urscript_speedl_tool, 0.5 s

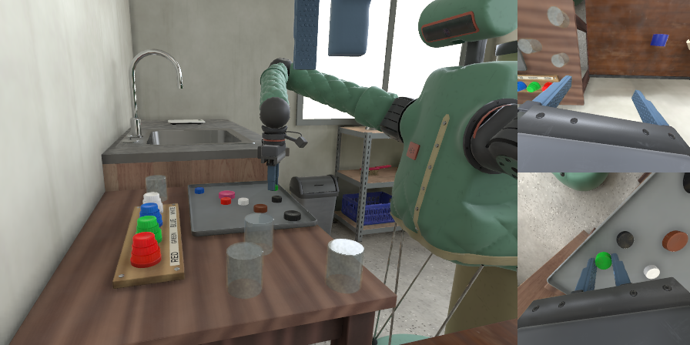R 45 262 913, 0 100 -1, -28 -1 -96, 28. L 47 -34 258, 0 100 0, 6 0 -100, 110. Camera 301, 0 24 97, 100 -1 0

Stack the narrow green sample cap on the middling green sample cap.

speedl(in_tool([-0.075, 0.181, -0.050, 0.00, 0.00, 0.00]), a=5) # right
rq_move(201) # right
speedl(in_tool([-0.002, 0.001, 0.001, 0.00, 0.00, 0.00]), a=5) # left
rq_move(0) # left
